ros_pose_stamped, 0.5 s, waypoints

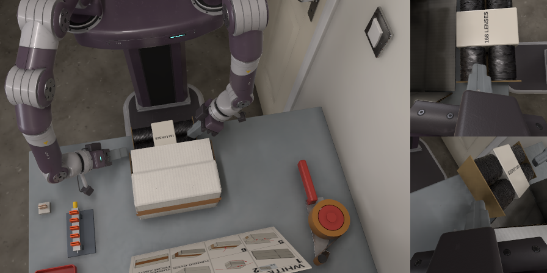R 378 -147 39, -32 76 -57, 35 65 68, 0. L 365 76 73, 5 -60 -80, -97 16 -18, 0. Base. Camera 895 4 1205, -41 9 -91, 18 98 1
right_pose: {position: {x: 0.3777, y: -0.1466, z: 0.0390}, orientation: {x: -0.095, y: -0.880, z: -0.408, w: 0.225}}
right_gripper: {position: 0.0000}
left_pose: {position: {x: 0.3649, y: 0.0761, z: 0.0727}, orientation: {x: 0.594, y: -0.740, z: 0.263, w: 0.176}}
left_gripper: {position: 0.0000}
base: {forward: 0.0000, left: 0.0000, turn_left: 0.000}

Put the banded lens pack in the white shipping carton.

right_pose: {position: {x: 0.3783, y: -0.1468, z: 0.0380}, orientation: {x: -0.098, y: -0.880, z: -0.410, w: 0.220}}
left_pose: {position: {x: 0.3720, y: 0.1155, z: 0.0677}, orientation: {x: 0.309, y: -0.859, z: 0.347, w: 0.214}}
base: {forward: 0.0000, left: -0.0001, turn_left: 0.000}
